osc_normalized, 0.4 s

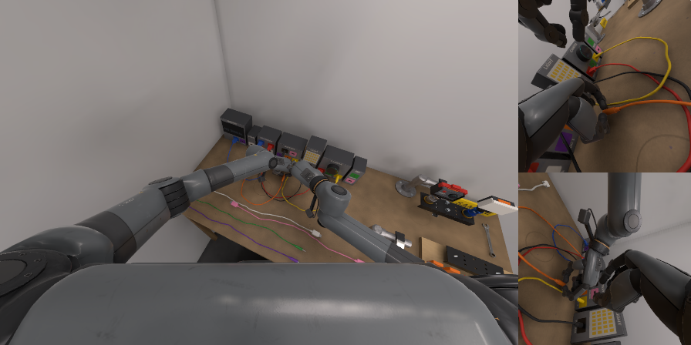R 492 -156 964, 64 -13 -76, 57 74 36, 9, tips 20 27 124, 25 60 119, 6 45 115, -12 33 68. L 549 -118 834, 13 -11 -99, -9 99 -12, 0, tips 16 -39 107, 25 -60 108, 6 -45 64, -13 -42 57. Base. Head 0 58. Camera 119 0 1548, 53 0 -85, 0 -100 0

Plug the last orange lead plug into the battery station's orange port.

[0.000, 0.000, 0.000, 0.000, 0.000, 0.000, 0.81, 0.000, 0.000, 0.000, 0.000, 0.000, 0.000, 0.000, 0.000, 0.000, 0.000, 0.000, 0.000, -0.060, 0.062, 0.031, 0.000, 0.000, 0.000, 1.00, 0.000, 0.000, 0.000, 0.000, 0.000, 0.000, 0.000, 0.000, 0.000, 0.000, 0.000, 0.000, 0.000, 0.000, 0.000, 0.000, 0.000]
